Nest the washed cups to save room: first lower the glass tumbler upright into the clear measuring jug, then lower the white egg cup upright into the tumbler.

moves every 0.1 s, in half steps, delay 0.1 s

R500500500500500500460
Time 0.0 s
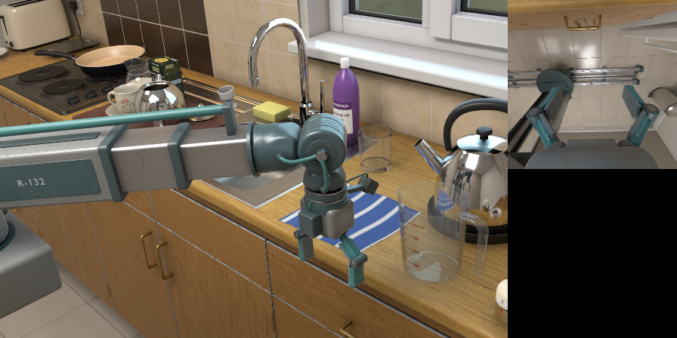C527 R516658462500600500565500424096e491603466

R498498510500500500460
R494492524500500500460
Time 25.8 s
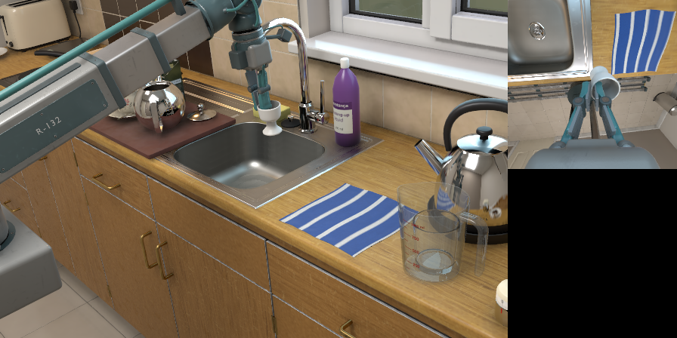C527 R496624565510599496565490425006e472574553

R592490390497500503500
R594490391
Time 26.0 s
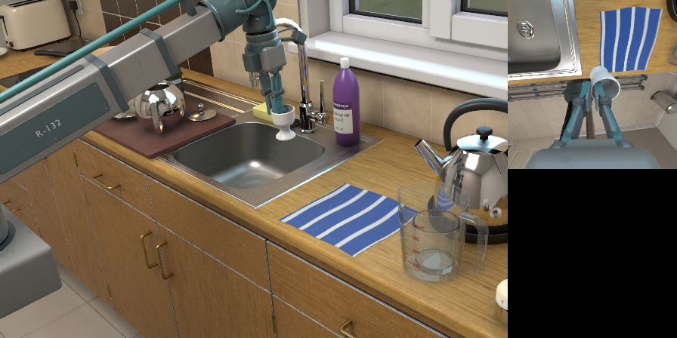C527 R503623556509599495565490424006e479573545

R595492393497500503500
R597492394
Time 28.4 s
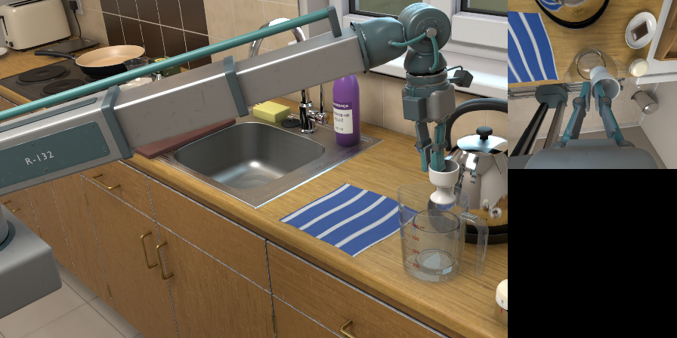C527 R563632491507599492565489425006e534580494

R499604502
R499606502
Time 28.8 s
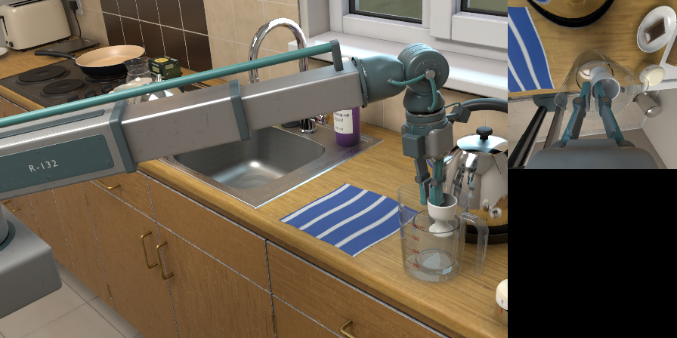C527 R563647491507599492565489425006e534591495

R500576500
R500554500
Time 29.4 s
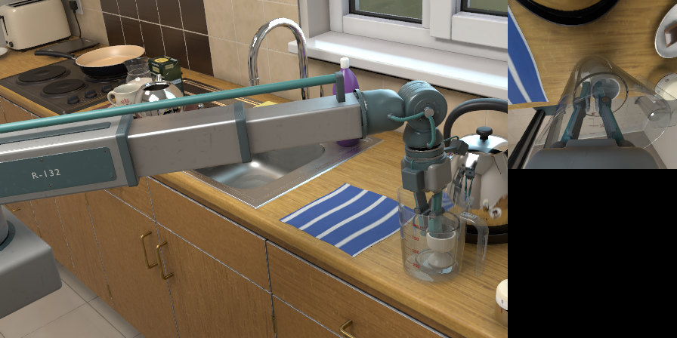C527 R563661491507599492565489425006e534605495

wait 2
R501502498500500500510
R501502498500500500505
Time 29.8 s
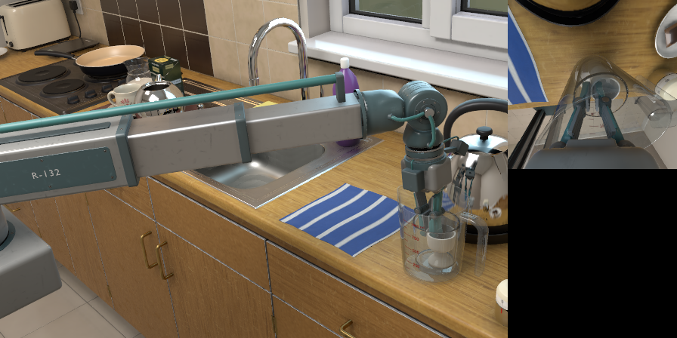C527 R563661491507599492565489425006e534605495

hold
R501498498
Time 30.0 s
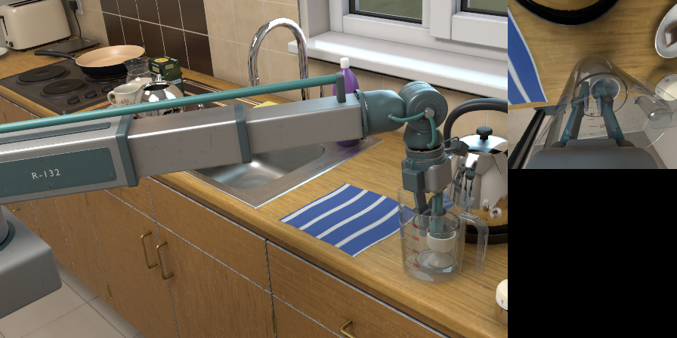C527 R563661491507599492565489425011e534605495

R500486500
R500470500
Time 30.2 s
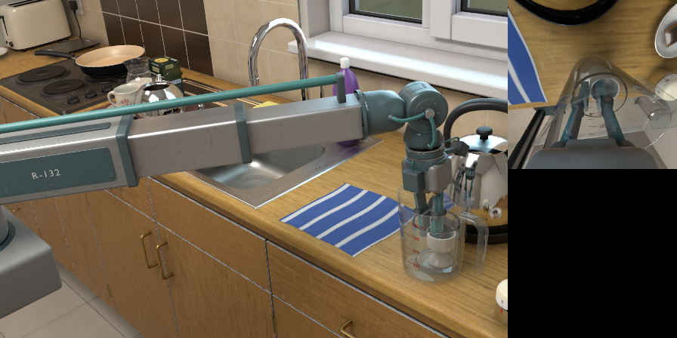C527 R563661491507599492565489425011e534605494

R499446502
R499424502
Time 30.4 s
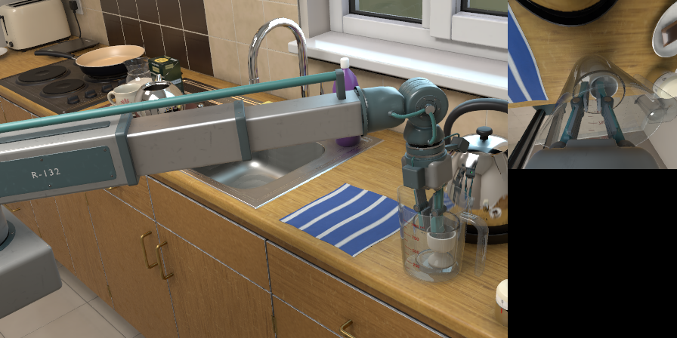C527 R563658491507599492565489425011e534604494

R499402502
R498392499500500500540
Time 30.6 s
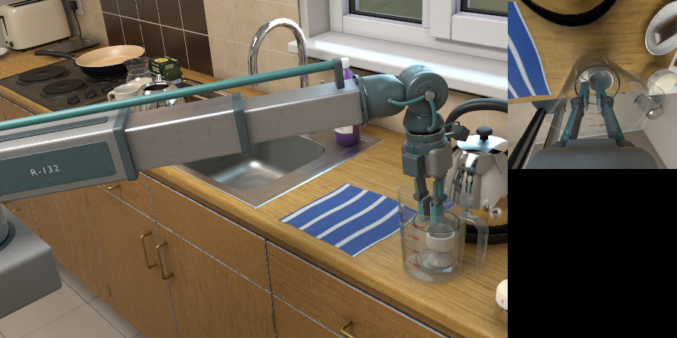C527 R563649491507599492565489425011e534595495

R494392499500500500540
R486400498500500500540
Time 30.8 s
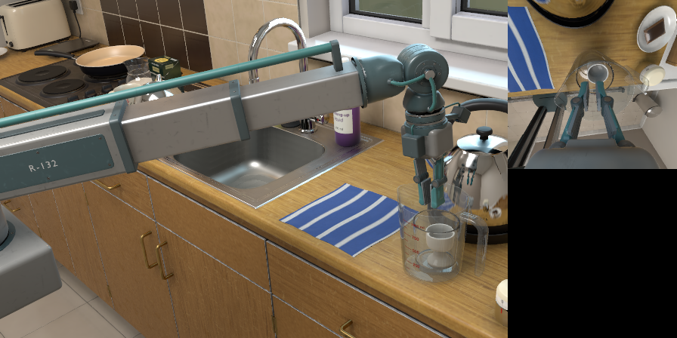C527 R562640491507599492565489425012e534587495

R469412497500500500540
R450422495499500502540
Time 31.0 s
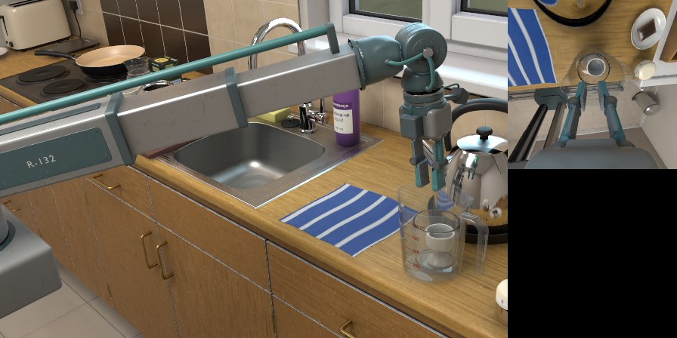C527 R561634491507599492565489425025e533583495

R433434494500500500540
R424446495500500500535
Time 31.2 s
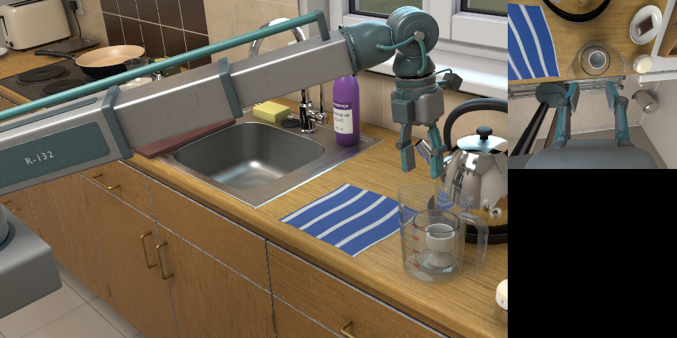C527 R556626491507599492565489425059e527575494

R432460496
R447474496
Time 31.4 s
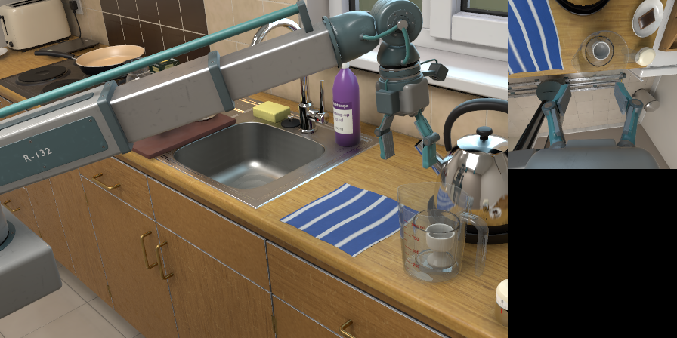C527 R549623490507599492565489425080e521572494

R469486497
hold
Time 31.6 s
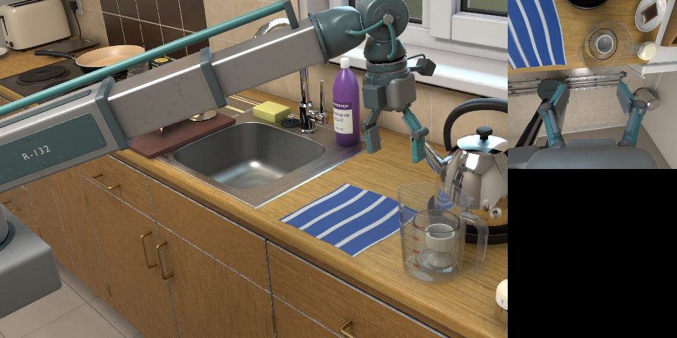C527 R546621490507599492565489425080e519571494

hold
hold
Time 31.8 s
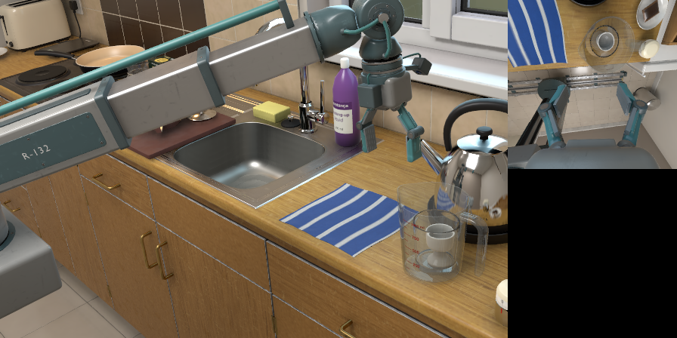C527 R545621490507599492565489425080e517570493

hold
hold
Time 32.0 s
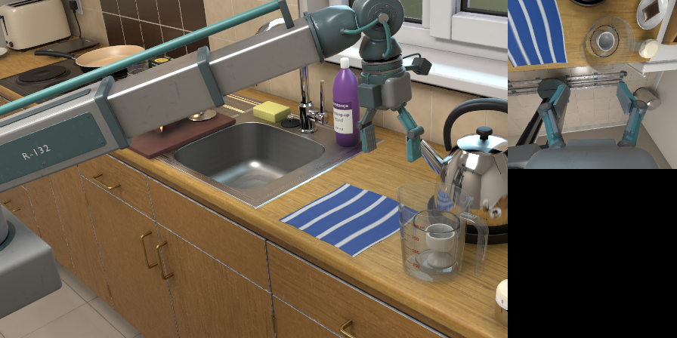C527 R545621490507599492565489425080e517570493

hold
hold
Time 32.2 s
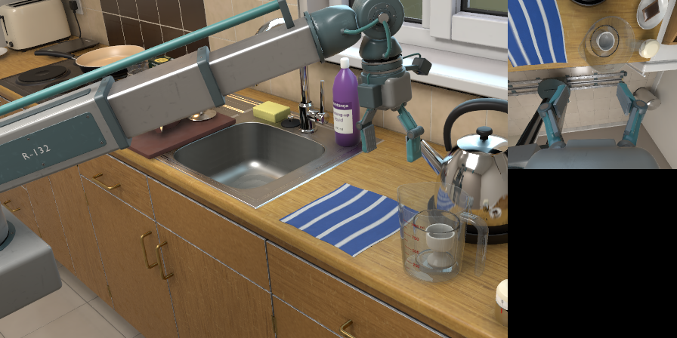C527 R545621490507599492565489425080e517570493

hold
hold
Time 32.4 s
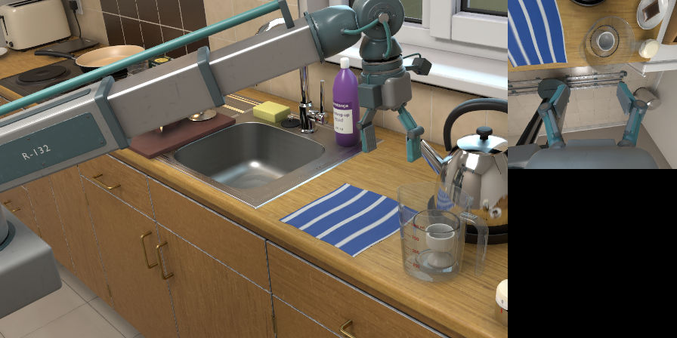C527 R545621490507599492565489425080e517571493

hold
hold
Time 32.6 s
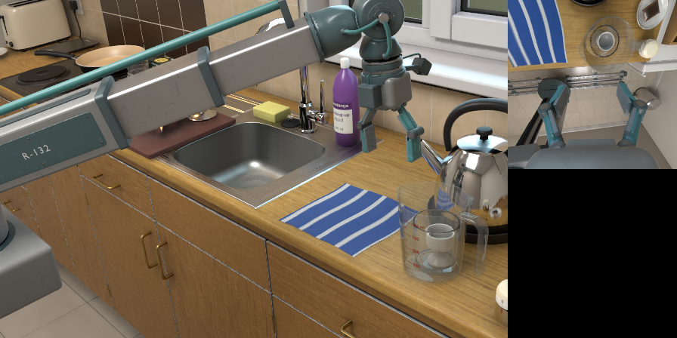C527 R545621490507599492565489425080e517571493

done
